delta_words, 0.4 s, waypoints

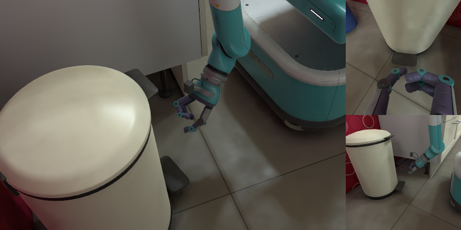R -44 797 599, -50 69 -52, -72 0 69, 0, tips 0 0 122, 10 9 91, -10 9 91. Camera 962, -8 78 63, 100 10 0

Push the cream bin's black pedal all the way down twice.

R right 0 open 77t500448503i500543533m500543533
